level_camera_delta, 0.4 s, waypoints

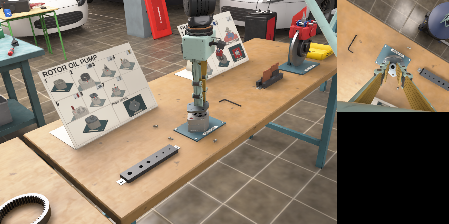R 86 520 1063, 0 100 0, -40 -1 -92, 25. Base. Camera 644, -3 47 88, 100 6 0

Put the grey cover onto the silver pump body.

R500521500500500500475 B500500500
